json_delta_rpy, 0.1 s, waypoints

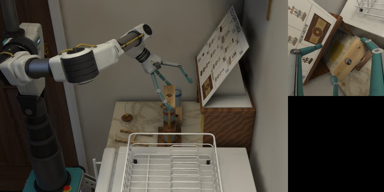R 671 -62 283, 66 1 -75, -75 -1 -66, 161, tips 0 -61 200, 88 49 197, -87 48 197. Base. Camera 648 -1399 1134, -8 83 -55, 100 6 -4

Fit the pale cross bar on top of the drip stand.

{"arm": {"position": {"x": 0.2, "y": 0.0, "z": -0.6}, "rotation": {"roll": 0.0, "pitch": -0.2, "yaw": 0.0}, "grip": 1.00, "thumb": {"thumb_x": 0.0, "thumb_y": 0.7, "thumb_z": -0.4}, "index": {"index_x": 12.0, "index_y": 7.0, "index_z": -6.0}, "middle": {"middle_x": -12.0, "middle_y": 7.0, "middle_z": -6.0}}, "base": {"forward": 0.5, "left": 0.1, "turn_left": 0.0}}
